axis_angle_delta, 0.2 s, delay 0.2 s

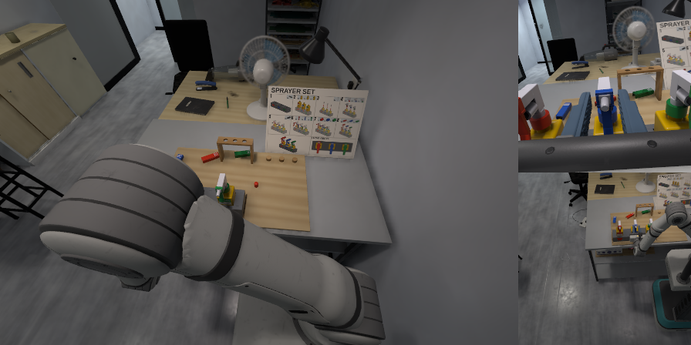R 303 435 983, 100 1 -2, 1 -100 -1, 31. Base. Camera -1 158 1489, 62 7 -78, 11 -99 0

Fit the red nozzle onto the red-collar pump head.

position: 0.3 -0.3 3.2; rotation: 0.44 0.04 -0.90 4.3
